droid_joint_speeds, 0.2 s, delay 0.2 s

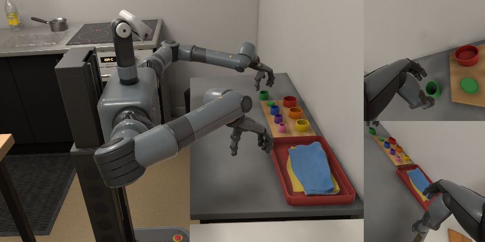R joints 55 111 -38 131 -79 57 -153, 426 -190 179, -1 0 -100, 95 32 -1, 79, tips 16 -1 124, 28 95 125, 6 95 124, -17 95 121. L joints 32 87 -36 104 55 -67 67, 604 474 68, -1 0 -100, -83 -55 1, 58, tips 16 -9 123, 27 -84 124, 6 -84 124, -13 -40 67. Torso joints 541. Base. Camera 268 -1098 829, -4 86 -51, 100 1 -7

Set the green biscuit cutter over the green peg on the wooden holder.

[0.00, 0.00, 0.00, 0.00, 0.00, 0.00, 0.00, 0.17, 0.000, 0.000, 0.000, 0.000, 0.000, 0.000, 0.000, 0.000, 0.000, 0.000, 0.000, 0.000, 0.00, -0.03, -0.02, -0.02, -0.03, 0.01, 0.01, 0.40, 0.000, 0.000, 0.000, 0.000, 0.000, 0.000, 0.000, 0.000, 0.000, 0.000, 0.000, 0.000, 0.000, 0.000, 0.000, 0.00]
